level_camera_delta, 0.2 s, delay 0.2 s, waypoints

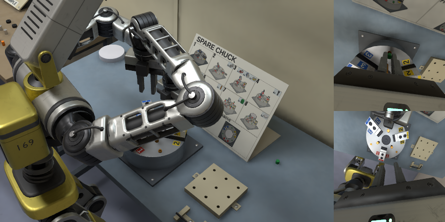R -61 715 874, 0 100 -1, 96 0 -27, 26. L 14 920 993, 0 100 0, 70 0 -72, 12. Base. Camera 1032, 0 68 74, 100 1 0

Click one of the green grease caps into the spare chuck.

R500500500 L500509499500501500488 B500500500
